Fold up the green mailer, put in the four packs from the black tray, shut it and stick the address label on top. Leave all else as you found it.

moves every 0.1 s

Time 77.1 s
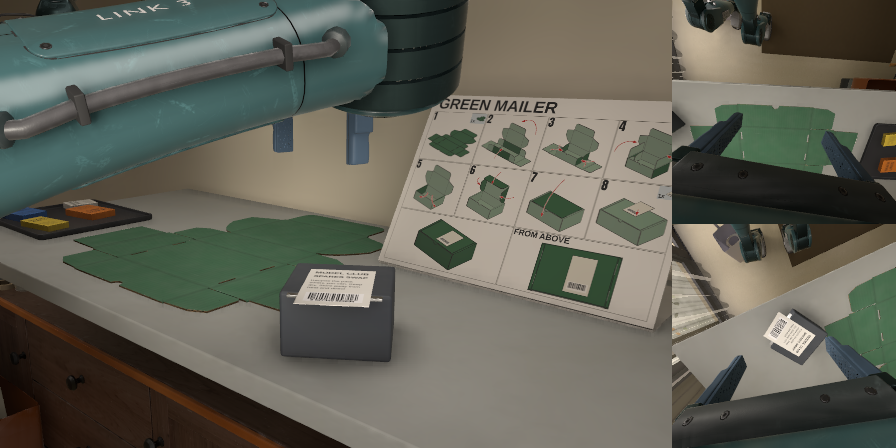C513 R496519406501600500438500578110e505492338 L409524468499600500437499578110e337472449

hold
R500497500 L500497500
R500490500e500490500 L500490500e500491500
R500481500e500482500 L500481500e500482500
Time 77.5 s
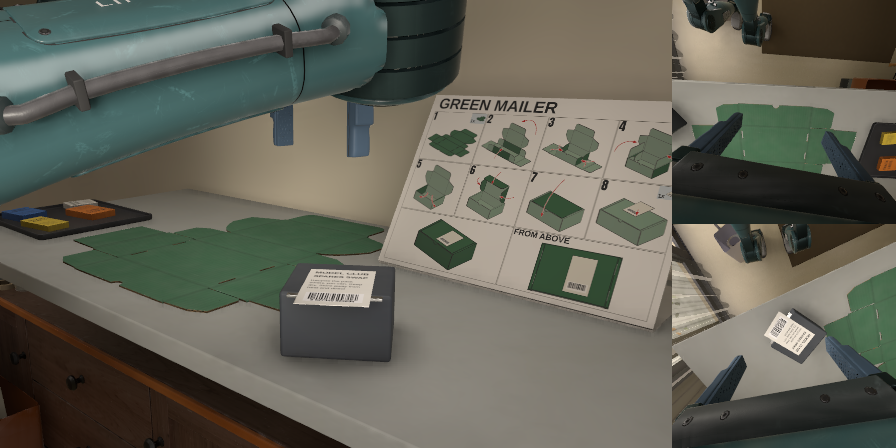C513 R496516406501600500438500578110e505490338 L409521468499600500437499578110e337471449

R500476500e500477500 L500477500e500477500
R500477500e500478500 L500477500e500477500
R500480500e501479500 L500480500e500478500
R500488500e501485499 L500487500e500485501
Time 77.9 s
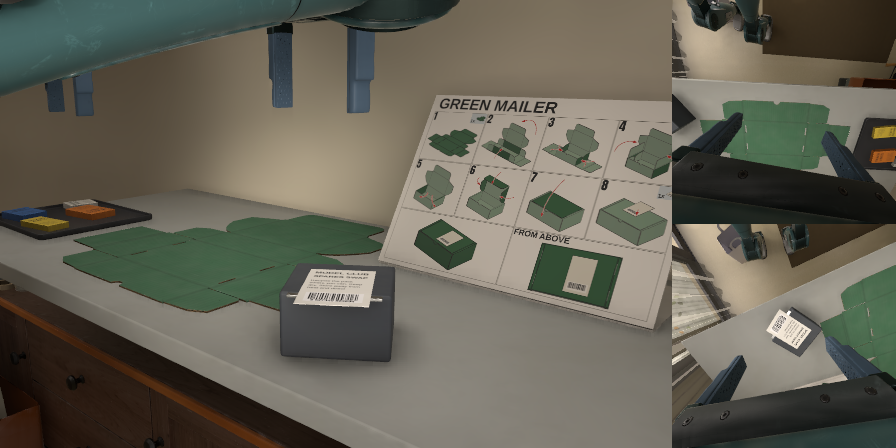C513 R496506406501600500438500578110e505481338 L409512468499600500437499578110e337461449

R500496500 Le500494500
hold
hold
hold
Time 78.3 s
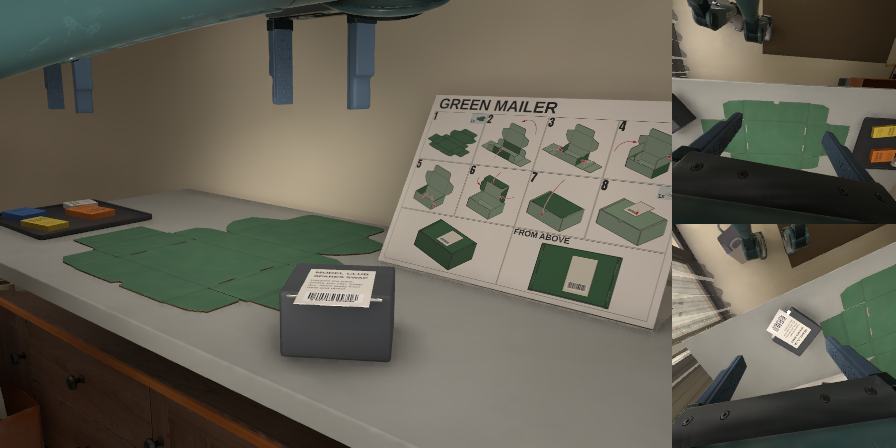C513 R496506406501600500438500578110e505479338 L409512468499600500437499578110e337460449

hold
hold
R499500501501500501500
R496501502502500502500
R494501504503500503500e501500499
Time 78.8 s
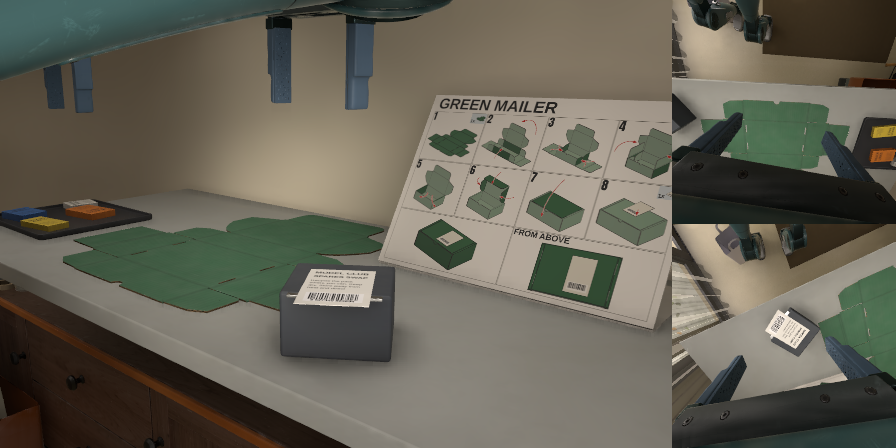C513 R495506407499600501438498578110e505480337 L409511468499600500437499578110e337460449

R491502506504501505500e501497499
R488501508505501507500e502499496
R485501509506501509500e502499497
R481501510507502511500e503500496
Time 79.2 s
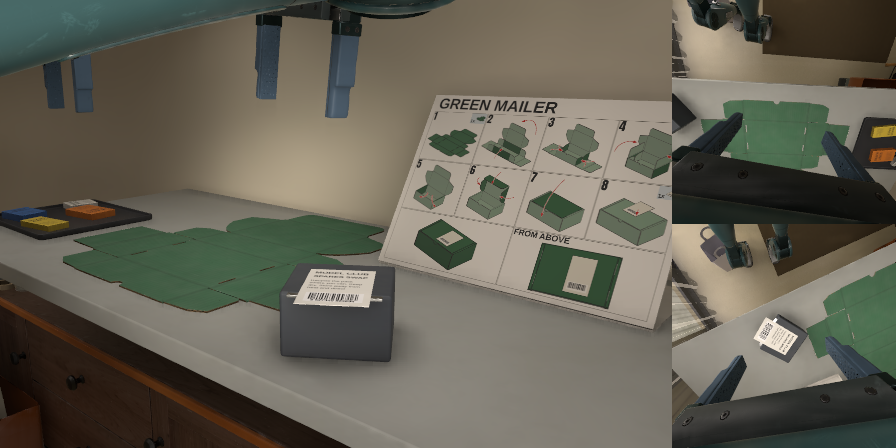C513 R490507410490599508439487578110e506479336 L409511468499600500437499578110e337460449

R478499512508503512500e503501495
R475497512509503514500e504501493
R473495513509504517500e504500493
R471491513509505519500e504500492
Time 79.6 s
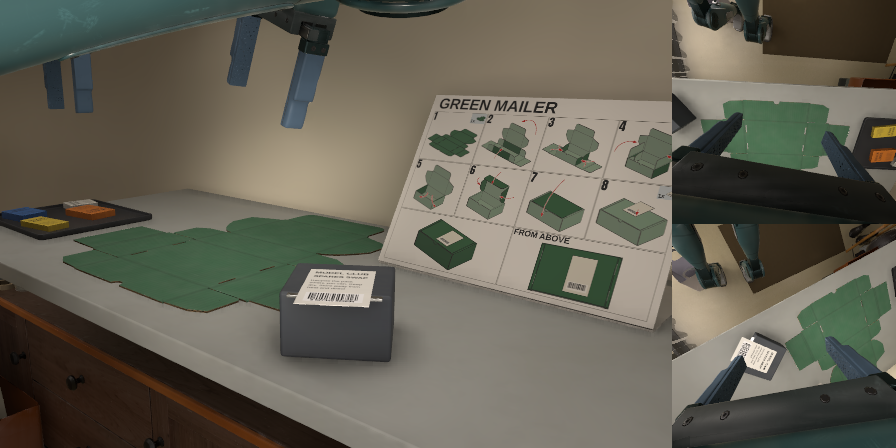C513 R480506415471593522448466578110e507479334 L409511468499600500437499578110e337460449

R470488514509507521500e504501493
R470484514508509524500e505501490
R470480514508510526500e505500490
R472475514507511528500e505501490
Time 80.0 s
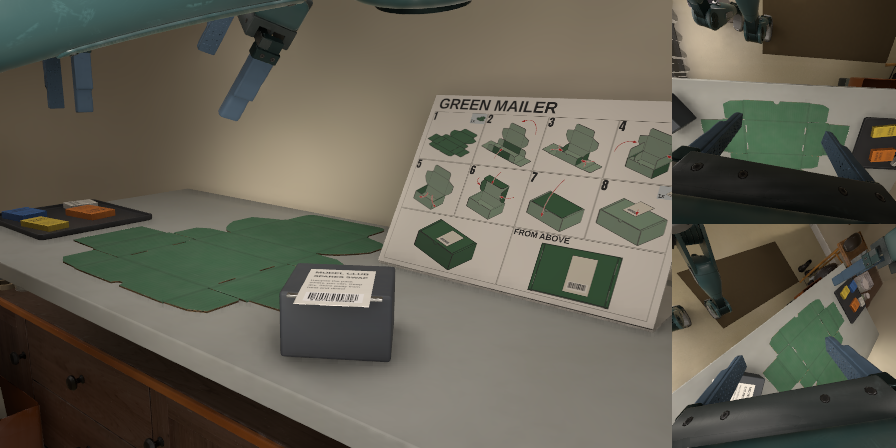C513 R467500422446575538473442577110e509479330 L409511468499600500437499578110e337460449

R476471514506513530500e505501490
R481468515504515532500e505501488
R488465515502517534500e505502489
R495463516501519535500e505501488
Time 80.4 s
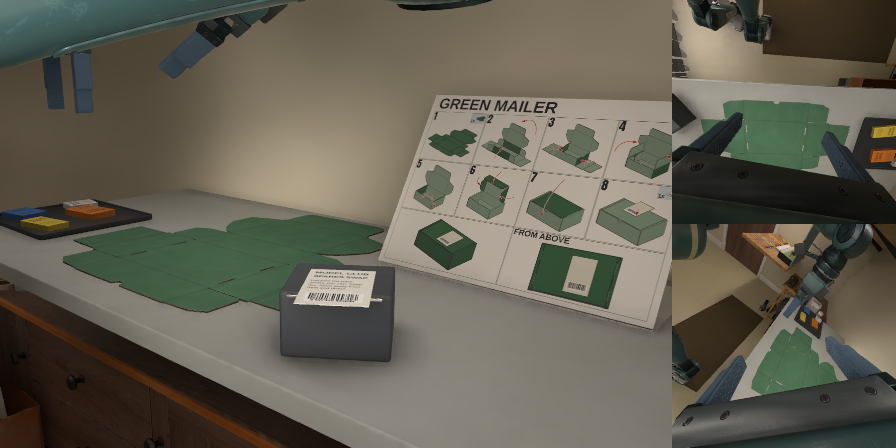C513 R459486428429543556519435574110e511480326 L409512468499600500437500578110e337460449

R504463516499521537500e506503485
R515463517497522539500e505502486
R526465517495523541500e505503486
R536467517493525544500e504500487
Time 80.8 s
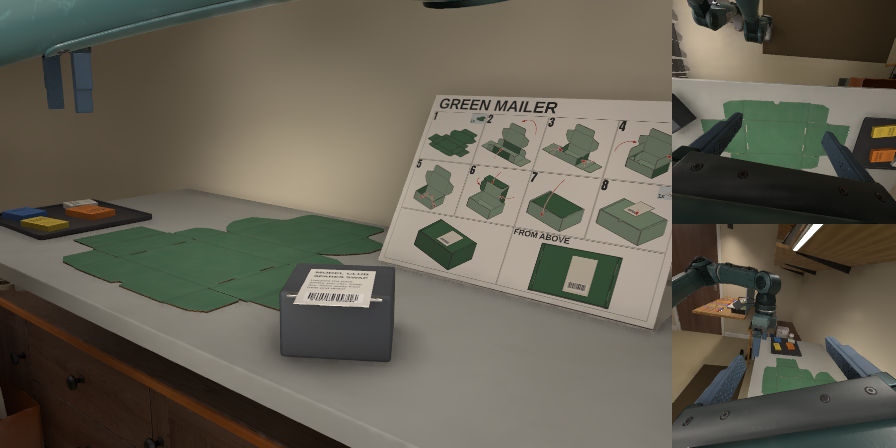C513 R464471435437506578571463560110e513480320 L409511468499600500437499578110e337460449

R544471514491525546500e504501487
R551475511490525547500e503499488
R554480507489523548500
R553486503488521548500
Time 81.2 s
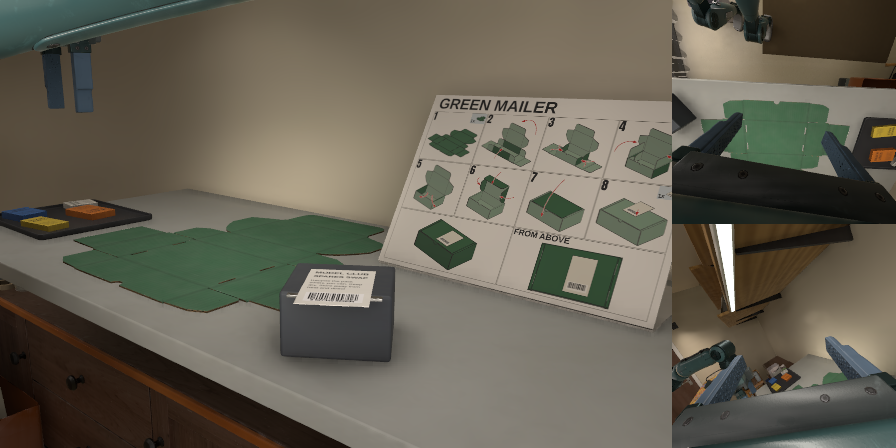C513 R485460439473486595591529530110e514479315 L409511468499600500437499578110e337460449

R550490498489519548500
R545496495489517548500e501498492
R541505492487515549500e501499493
R539515490486516552500e501499493
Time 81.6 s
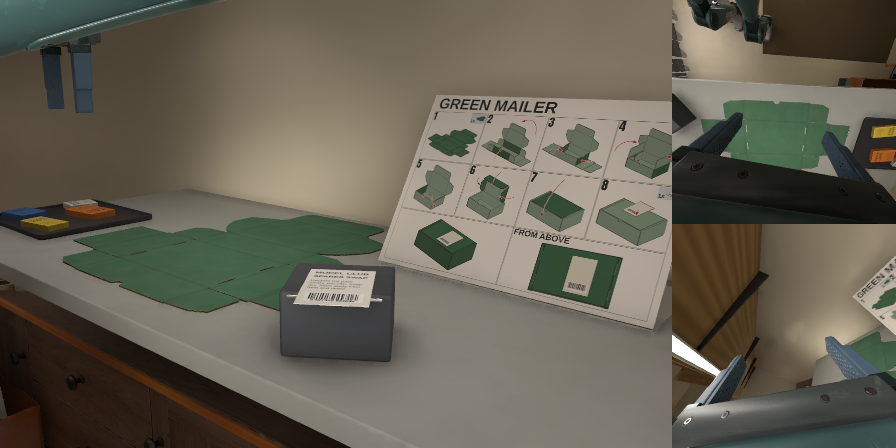C513 R504459437506495600552586501110e514479311 L409512468499600500437500578110e337460449

R537529486484518556500
R534544482482521560500
R531555477481523559500e501501494
R527560474481526554500
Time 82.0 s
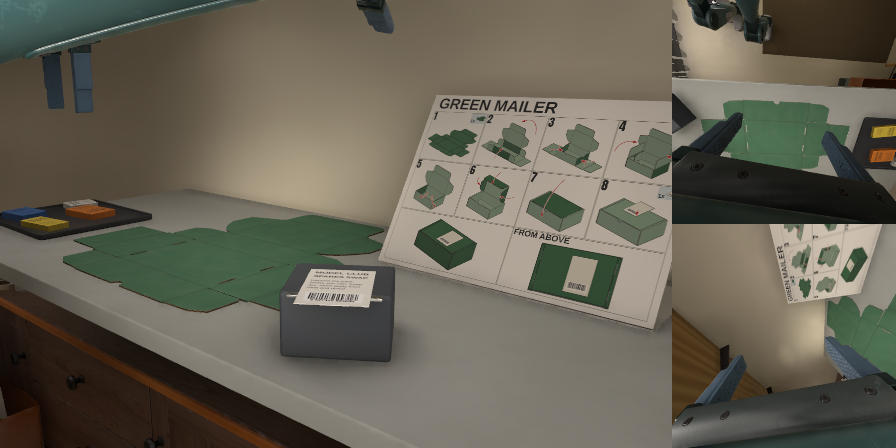C513 R519476430524533591466591476110e515479308 L409512468499600500437499578110e337460449

R522558471482528547500
R517557469483529542500
R515553467484530537500e501503497
R512549466484530533500
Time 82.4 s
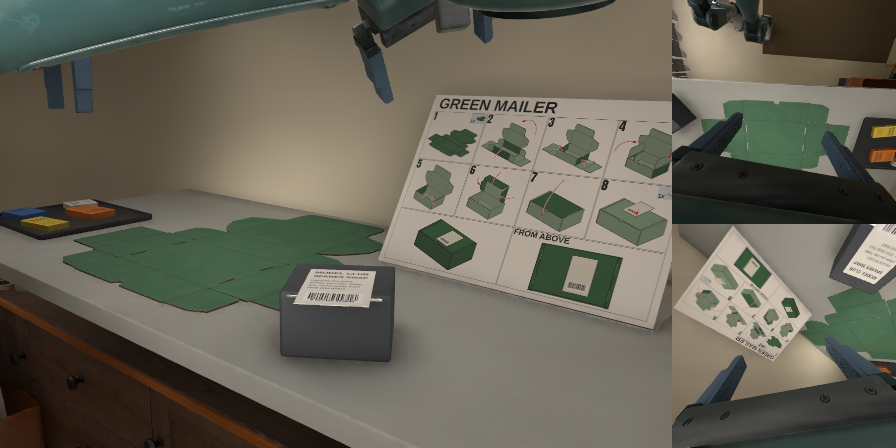C513 R527500416525568568412545488110e516482307 L409511468499600500437499578110e337460449

R509543466484530529500
R506540466485529525500
R504535466485528521500
R503530467486527518500
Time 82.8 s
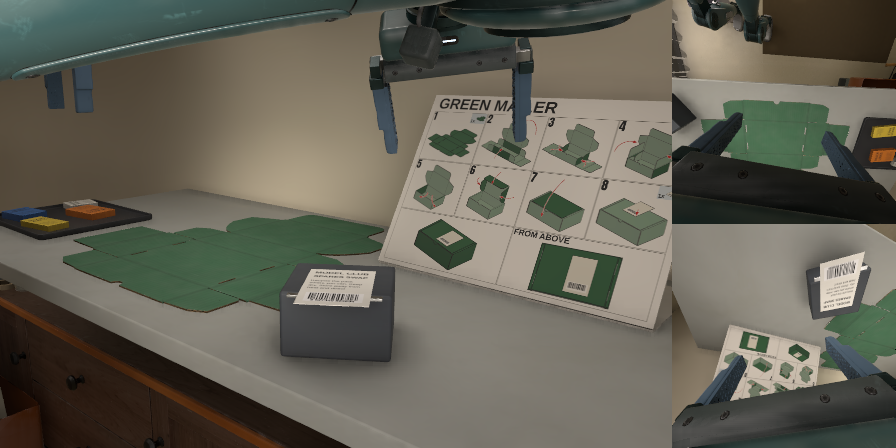C513 R529516402519589542403510523110e516484306 L409511468499600500437499578110e337460449

R501526468486526516500
R499522470487524514500
R499518473488522512500
R498515476489519509500
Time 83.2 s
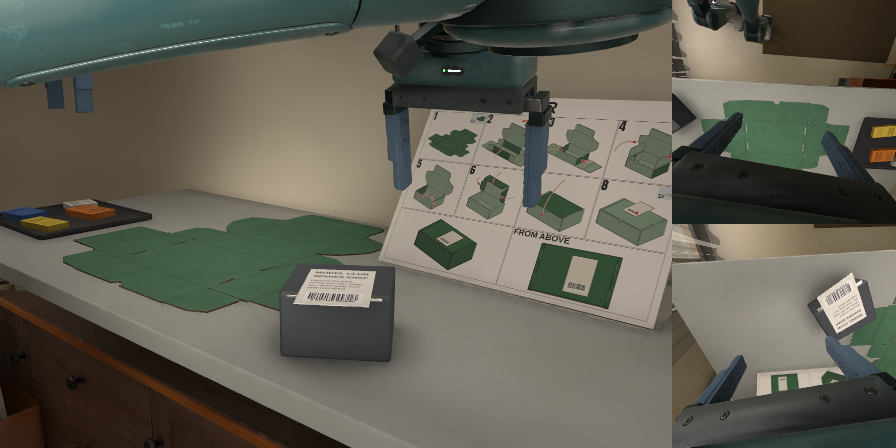C513 R529526389510598520417497555110e516485305 L409511468499600500437499578110e337460449

R497513478490516508500
R497510481491514506500
R498508484492512505500
R498506488493510504500
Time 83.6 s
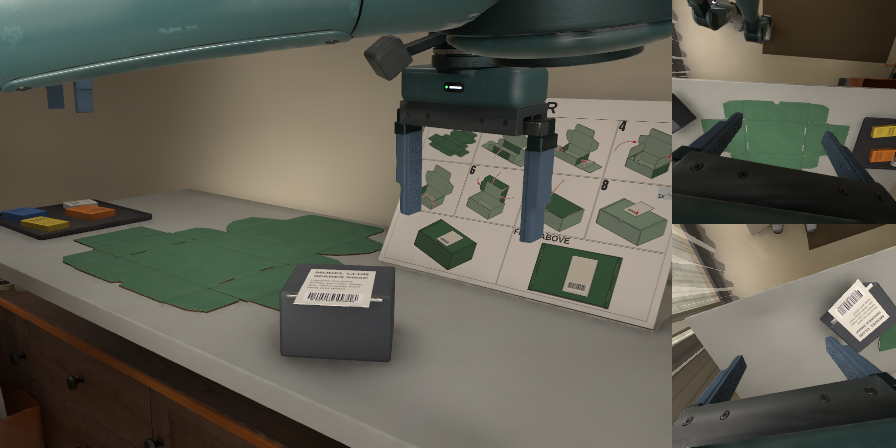C513 R528531381503600505431498572110e517486304 L409511468499600500437499578110e337460449

R499504491495507503500
R499502494497505502500
R500501496
hold
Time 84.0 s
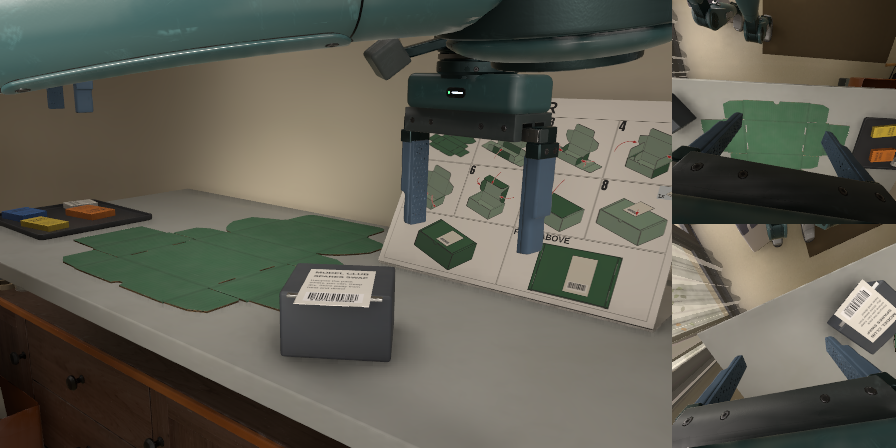C513 R528532378500600500437500578110e517487304 L409511468499600500437499578110e337460449

hold
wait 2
L499500501500499500500
L497501502500498499500
L495501504499496498500
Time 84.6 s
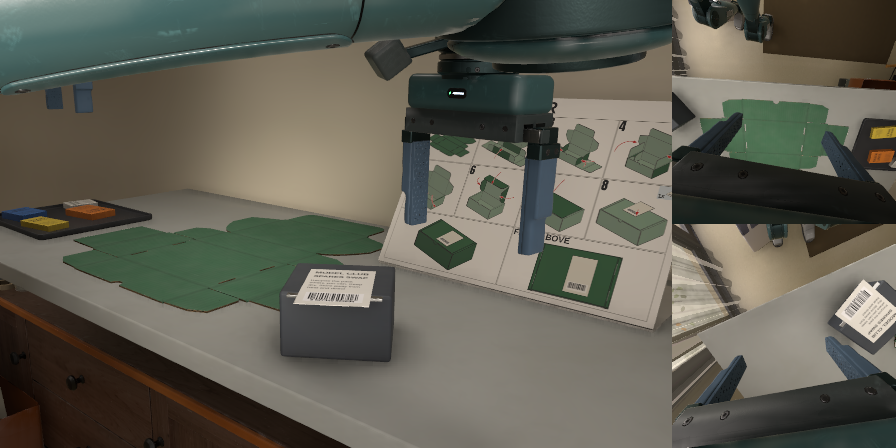C513 R528532378500600500437500578110e517487304 L408512468500600500436500577110e336460449

L492502506498495497500e491506499
L490503508498493497500e489507498
L489504508498492496500e487510497
L488506509497491496500e485514498
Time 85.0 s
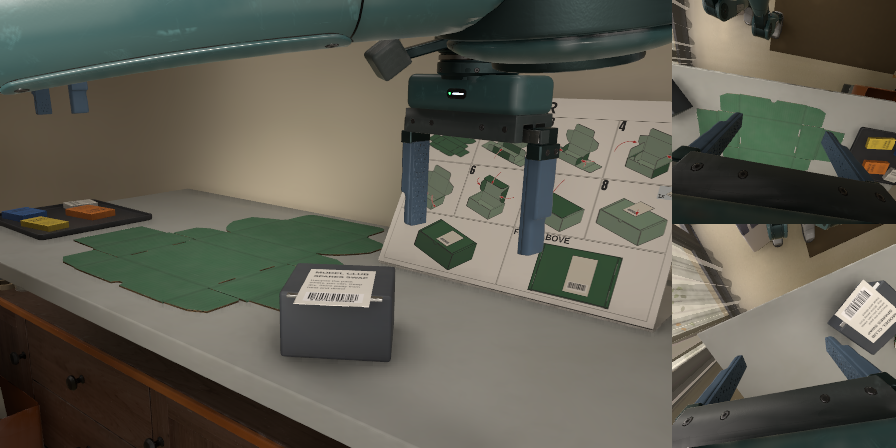C513 R528532378500600500437500578110e517487304 L404513471505600497428506569110e331464448

L488508509496490495500e484517498
L488511509495489494500e484520499
L490513508494489494500e485522499
L492515506493490493500e487525500
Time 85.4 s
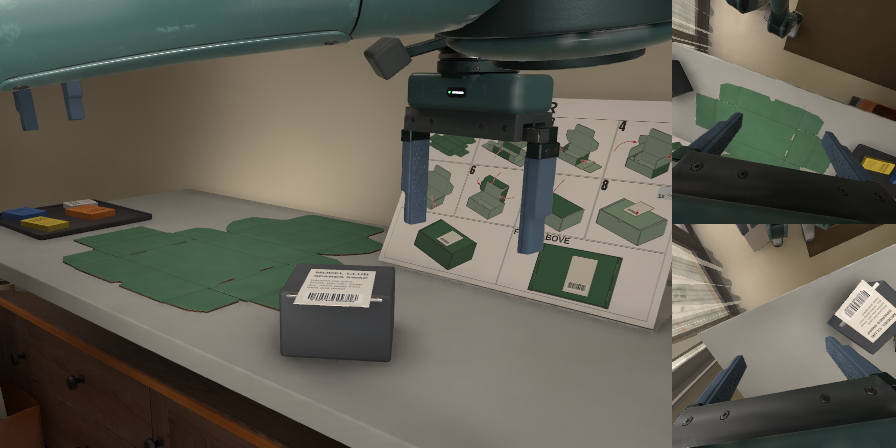C513 R528532378500600501437499578110e517486304 L400518475515598490419518557110e325472448

L496518504492490493500
L501520502491491493500
L506522500491492494500e498533506
L511523498490494494500e501534507
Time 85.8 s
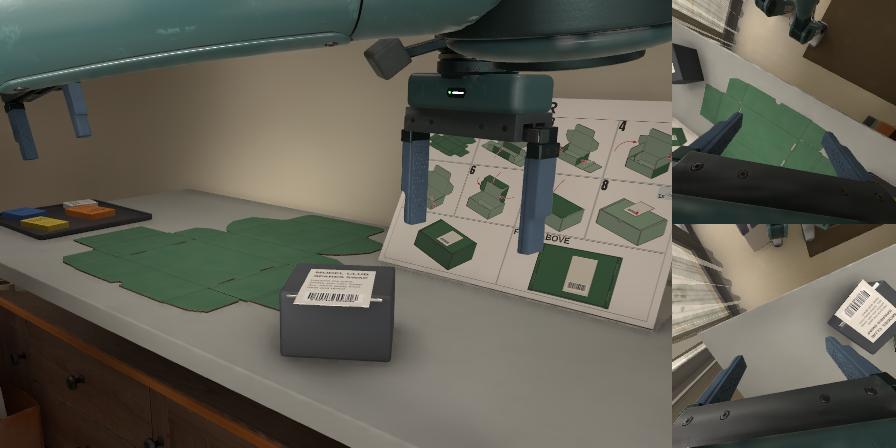C513 R528532378500600501437499578110e517487304 L401527475527594480416533543110e322485449

L517523495490495494500e506533509
L523522492491497494500e511533510
L529520490491499496500e517535513
L533518488492502497500e523527514
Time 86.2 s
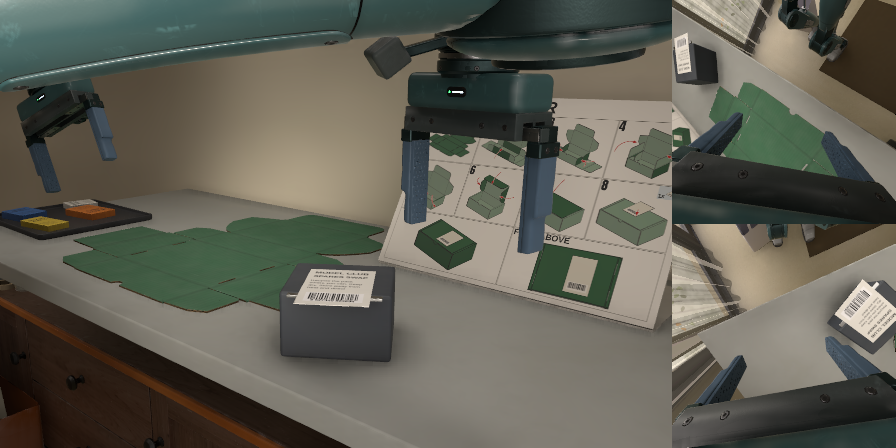C513 R527532378500600501437500578110e517486304 L411536471534589468417544535110e326500453

R500501500499500500500 L538515486494504498500e528520515
L540513485496505499500e532517515
L541510485498507500500e536514515
L541507484500509501500e541508515
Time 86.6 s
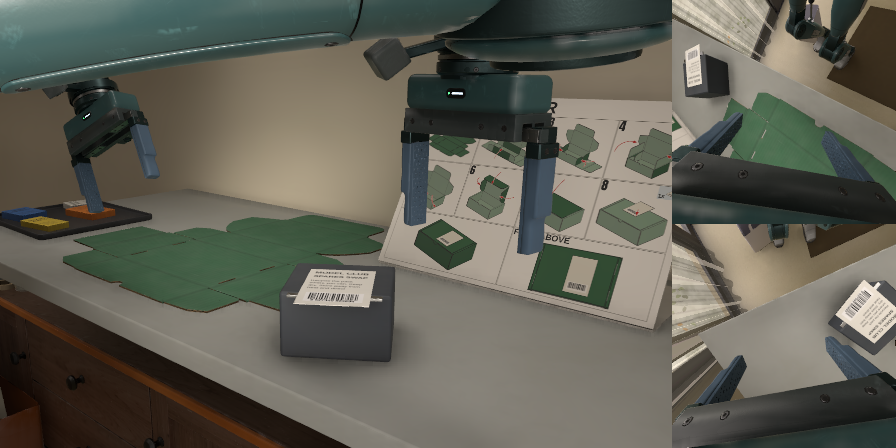C513 R528532378500600500437500578110e517487305 L428541465531587461421546540110e340507460

L540504485502510503500e541503513
L538502487505510504500e544496512
L536500489508511504500e544490510
L533497491510511505500e542487507
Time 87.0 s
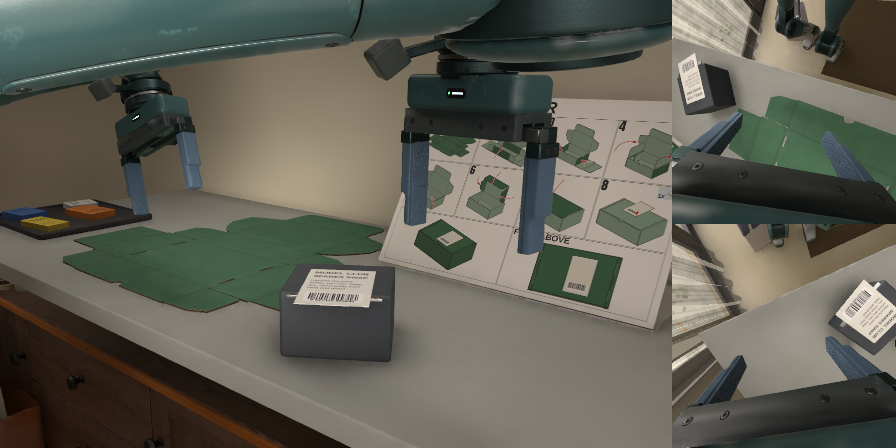C513 R528532378500600500437500578110e517487305 L444541459519591464426537556110e358506465

L530495493511510505500e541483505
L527493495512509505500e536482502
L523491497512508505500e533480500
Re500498500 L520490498512507505500e529478498
